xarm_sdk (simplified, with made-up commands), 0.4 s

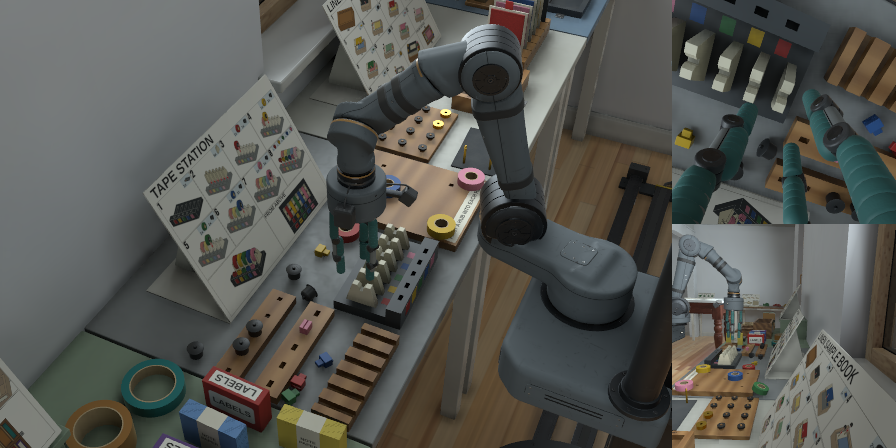R 453 58 121, -3 0 -100, -91 41 2, 48. Base. Camera -16 1084 1232, 33 -67 -67, -90 -44 -1
arm.set_servo_cartesian([452.7, 57.6, 121.5, 178.7, -0.7, -113.9])
arm.set_gripper_position(316)
base.move(0.0, 0.0, 0.0)

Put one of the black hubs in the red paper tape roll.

arm.set_servo_cartesian([489.3, 52.4, 123.1, 171.4, -4.0, -97.7])
base.move(-0.1, -0.1, 0.0)
